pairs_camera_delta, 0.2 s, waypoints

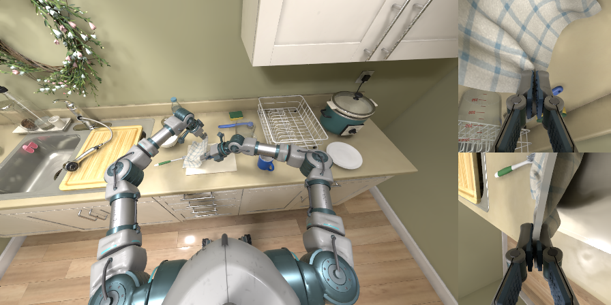R -133 28 794, -77 30 57, 64 31 70, 2. L -151 -91 875, 21 29 93, -68 -65 35, 2. Base. Head -5 54. Camera 1682, 0 -58 -81

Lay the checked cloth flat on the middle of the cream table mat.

R: position x=+28 y=+19 z=+20 rotation rx=+0.4 ry=+0.1 rz=-0.8 grip=-2 | L: position x=+27 y=+18 z=+21 rotation rx=-0.1 ry=+1.2 rz=+1.6 grip=-1 | base forward=+0 left=+0 turn_left=+0.0
